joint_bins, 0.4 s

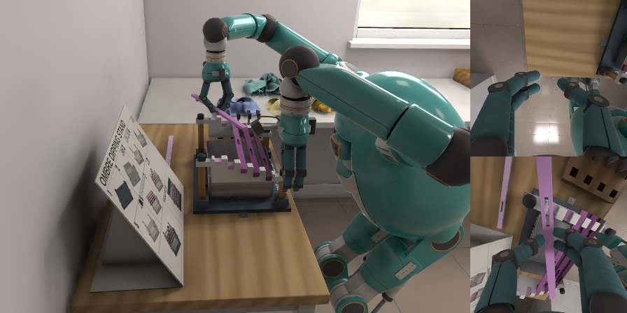R joints 142 63 -90 92 -63 94 33, 519 -138 203, -2 0 -100, -90 -43 2, 11, tips 0 -14 145, 12 14 146, -12 14 146. L joints 137 107 -78 115 -63 108 -48, 388 367 229, 0 0 -100, 1 -100 0, 27, tips 0 23 146, 12 -22 147, -12 -21 146. Torso joints 355. Base. Camera 562 1111 648, -8 -89 -44, -100 7 3

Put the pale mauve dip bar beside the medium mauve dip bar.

136 88 125 123 136 114 227 0 128 128 128 128 128 128 128 128 128 128 128 128 128 128 128 128 55 128 128 128 128 128 128 128 128 128 128 128 128 128
